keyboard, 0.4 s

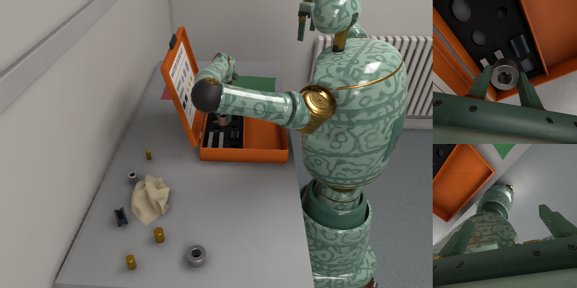R 340 495 1305, 0 100 0, 56 0 83, 110. L 9 723 1070, 0 100 0, 71 0 -71, 43. Base. Camera 861, -2 62 78, 100 2 0

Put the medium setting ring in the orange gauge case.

L> a11 f6 w53 e2 x10
